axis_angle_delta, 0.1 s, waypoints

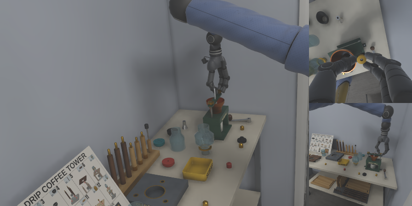R 372 -967 989, -1 0 -100, -71 -70 1, 20, tips 0 -22 176, 15 21 178, -15 18 179. Base. Camera 506 687 1620, 11 -92 -37, -99 -6 -13

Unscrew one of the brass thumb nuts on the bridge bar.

position: 0.2 -0.2 0.2; rotation: 0.00 0.00 -1.00 21.5; gripper: 2.6; thumb: 0.0 -0.4 0.0; index: 0.0 0.4 0.0; middle: 0.0 0.3 -0.1
base: 0.0 0.0 0.0
